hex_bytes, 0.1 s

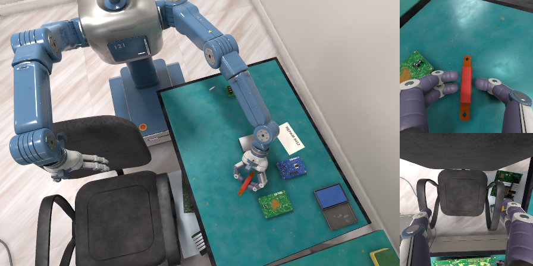R -365 751 184, 0 100 0, 96 0 29, 126, tips 0 -75 146, 12 74 147, -12 74 147. L 174 951 185, -22 78 -59, -80 21 56, 26, tips 0 22 129, 12 -21 130, -12 -21 130. Camera 958, 0 92 39, 100 0 0

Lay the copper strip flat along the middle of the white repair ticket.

800800800800800800000800800800800800800800800800800800800800800800D76800800800800824801800824801
